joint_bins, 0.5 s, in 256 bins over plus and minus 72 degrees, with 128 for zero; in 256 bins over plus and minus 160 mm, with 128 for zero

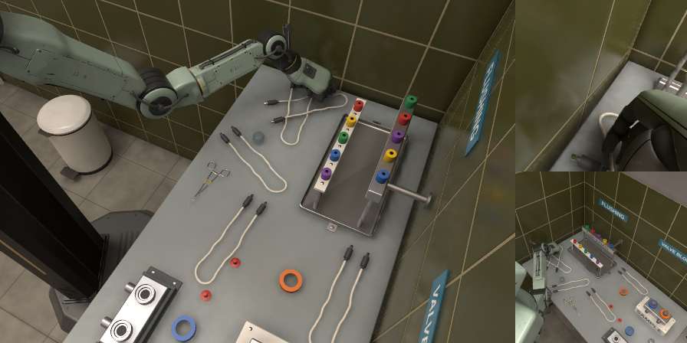R joints -27 34 64 -21 -63 62, 765 304 873, 13 29 -95, 91 -42 -1, 16, tips 22 31 128, 23 81 131, 8 52 89, -14 49 80. Torso joints 678. Base. Camera 521 -584 1770, 4 55 -83, 100 -7 0

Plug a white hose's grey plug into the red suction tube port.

127 130 120 126 133 131 35 128 128 128 128 128 128 128 128 128 128 128 128 128 128 128 128
